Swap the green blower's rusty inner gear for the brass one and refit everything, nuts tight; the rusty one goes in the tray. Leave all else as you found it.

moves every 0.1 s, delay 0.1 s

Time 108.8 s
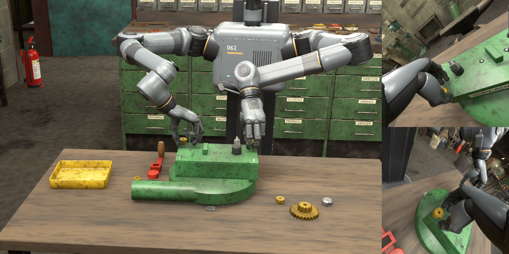C522 R492653605502600500597498526032t516523624i526571624m506571625r487540567e441592676 L545652602501600498481502598032t516477623i526429624m506429625r487460567e630584631

R496501508500500502500 Le508499503
L502500500501500500500
L499501499
hold
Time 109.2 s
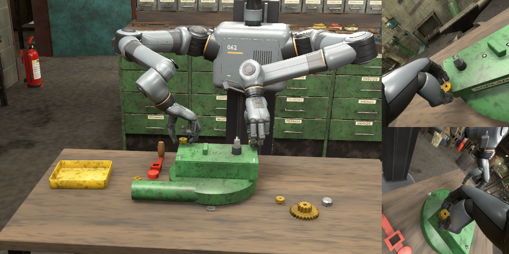C522 R491653606500600500597500526032t516523623i526571624m506571625r487540567e440591678 L547652603500600500481500598032t516478623i526429624m506429625r487460567e632584631

hold
R506498501500500498500 L502499496498500500500
R510498501501500495500 L502499492496500500500
R510499497501500495500 L498499491495500499500
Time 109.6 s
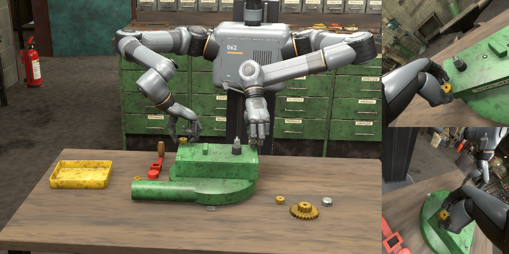C522 R493653607503600501597497526034t516521624i526571624m506571625r487540567e440592678 L547652601500600497481503598033t516478624i526429624m506429625r487460567e632584631

R510499494501500496500 L493499491495500499500t501499500
R512499494501500497500t500505500 L494499489
R514500496t500507499 L498500487t502494500
R515500500t501510499 L503500486t501492499
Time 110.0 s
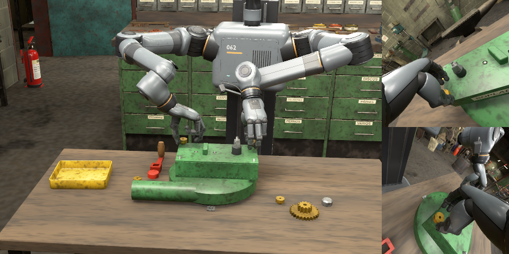C522 R496652605507600502597493525040t515515624i526571624m506571625r487540567e441593676 L544652597501600493481507598038t518484624i526429624m506429625r487460567e629585630

R515500506t502512499 L507500487t500491499
R513499511t504514499 L513500490t498490499
R509499515t507515499 L517500494t496492499
R501499516t508510499 L517500501t492493499
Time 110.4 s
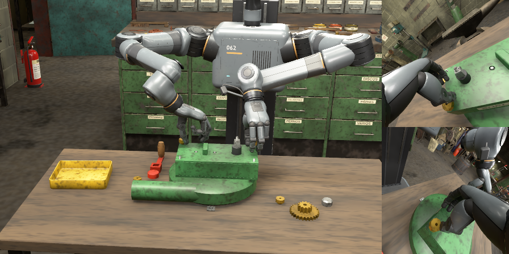C522 R501652607507600502596492526030t511525623i526571624m506571625r487540567e441593676 L548652593501600493480507598027t522473623i526429624m506429625r487460567e632585631

R493499516t509505499 L514501509t492499499
R487500509t505500500e494496510 L508501514t494503500
R486501502t501496501e497496506 L502501514t497506501
R487501496t498493501 L496501512t499509501
